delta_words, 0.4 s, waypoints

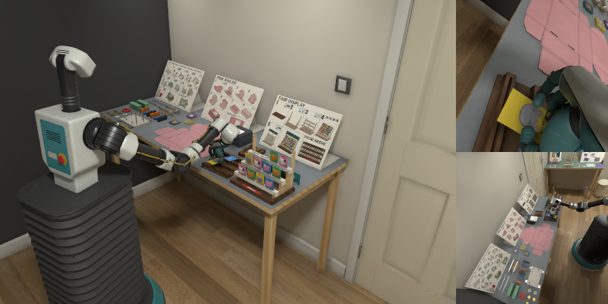R -61 962 1715, 0 100 0, -60 0 80, 16, tips 18 25 106, 18 68 108, 6 45 64, -10 42 58, -22 42 52. Base. Camera 1798, 0 47 88, 100 0 0

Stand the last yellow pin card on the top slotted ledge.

R up 6 close 15t500502499i501496499m500500500r500500500l501499501 B500500500
